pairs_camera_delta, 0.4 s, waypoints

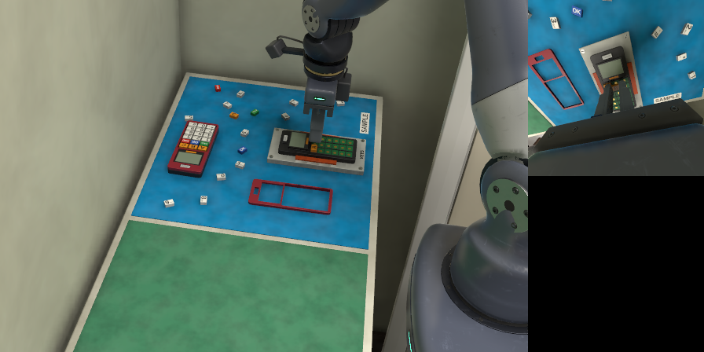R 89 -76 1185, -5 74 67, 15 -66 74, 14. Base. Camera 772, 5 -75 -66

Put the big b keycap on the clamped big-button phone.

position x=-1 y=+7 z=+7 rotation rx=-0.2 ry=+0.4 rz=+0.7 grip=-3 | base forward=+0 left=+0 turn_left=+0.0
